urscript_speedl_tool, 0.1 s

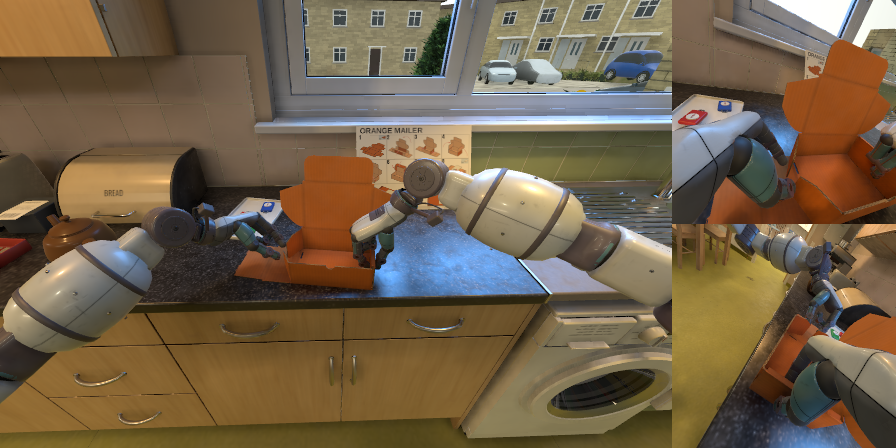R 88 451 494, 6 100 1, -100 6 7, 0, tips 22 43 153, 25 66 152, 9 56 74. L -158 437 538, 73 68 -8, -12 1 -99, 13, tips 21 -35 153, 23 -81 155, 8 -54 93. Base. Head 0 34. Camera 490, 0 56 83, 100 0 0

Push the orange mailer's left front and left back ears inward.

speedl(in_tool([0.000, 0.000, 0.000, 0.00, 0.00, 0.00]), a=5) # right
rq_move(255) # right
set_thumb([0.000, 0.000, 0.000]) # right
set_index([0.000, 0.000, 0.000]) # right
set_middle([0.000, 0.000, 0.000]) # right
speedl(in_tool([0.084, -0.015, 0.084, 0.05, -0.10, 0.05]), a=5) # left
rq_move(228) # left
set_thumb([0.000, 0.000, 0.000]) # left
set_index([0.000, 0.000, 0.000]) # left
set_middle([0.000, 0.000, 0.000]) # left
set_base([0.000, 0.000, 0.00])
set_head([0.00, 0.00])
